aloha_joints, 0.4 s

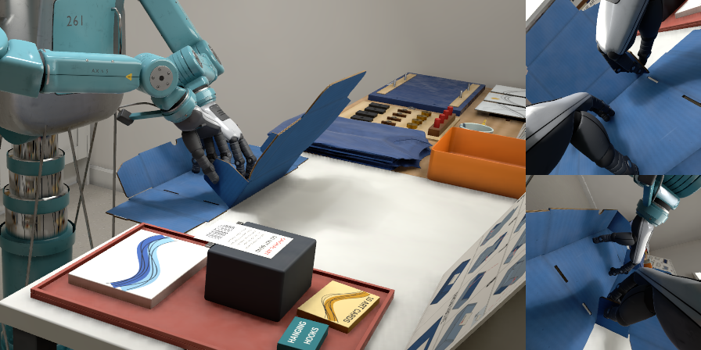R joints 61 44 -73 104 60 -44 -36, 514 -118 855, 44 -6 -89, 8 100 -3, 0, tips 13 41 124, 23 53 126, 5 53 124. L joints 44 11 -67 101 4 -90 68, 463 1 815, 1 -1 -100, -100 0 -1, 88, tips 14 6 124, 21 -98 126, 4 -95 124. Torso joints 302. Base. Camera 1071 -1216 1281, -37 87 -32, 90 42 9
[0.767, 0.196, -1.170, 1.757, 0.062, -1.567, 1.181, 0.92, 0.014, 0.006, 0.124, 0.021, -0.098, 0.126, 0.004, -0.095, 0.124, 1.064, 0.766, -1.282, 1.813, 1.045, -0.762, -0.633, 0.00, 0.013, 0.041, 0.124, 0.023, 0.053, 0.126, 0.005, 0.053, 0.124, 0.302, 0.000, 0.000, 0.000]

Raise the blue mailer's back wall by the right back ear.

[0.763, 0.195, -1.164, 1.729, 0.086, -1.556, 1.174, 0.92, 0.015, 0.004, 0.125, 0.021, -0.098, 0.125, 0.004, -0.099, 0.125, 1.017, 0.674, -1.242, 1.753, 0.949, -0.867, -0.314, 0.00, 0.019, 0.061, 0.116, 0.020, 0.038, 0.119, 0.005, 0.050, 0.122, 0.301, 0.000, 0.000, 0.000]
